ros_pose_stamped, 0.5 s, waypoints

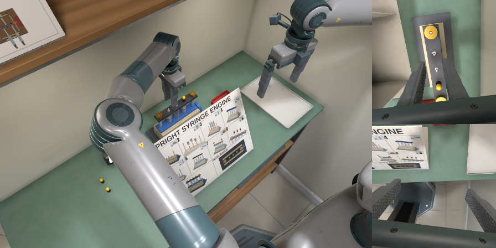R 482 -203 366, 0 0 -100, 0 -100 0, 128. L 712 78 214, -1 0 -100, 98 19 0, 32. Base. Camera 138 333 977, 49 -27 -83, -49 -87 0
right_pose: {position: {x: 0.4822, y: -0.2026, z: 0.3657}, orientation: {x: 1.000, y: 0.000, z: -0.001, w: 0.000}}
right_gripper: {position: 0.1280}
left_pose: {position: {x: 0.7124, y: 0.0778, z: 0.2136}, orientation: {x: -0.636, y: -0.772, z: 0.000, w: 0.004}}
left_gripper: {position: 0.0323}
base: {forward: 0.0000, left: 0.0000, turn_left: 0.000}

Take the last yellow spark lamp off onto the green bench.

right_pose: {position: {x: 0.4822, y: -0.2032, z: 0.3655}, orientation: {x: 1.000, y: 0.000, z: -0.001, w: 0.000}}
left_pose: {position: {x: 0.7264, y: 0.0118, z: 0.2086}, orientation: {x: -0.636, y: -0.772, z: -0.001, w: 0.000}}
base: {forward: 0.0001, left: -0.0001, turn_left: 0.000}
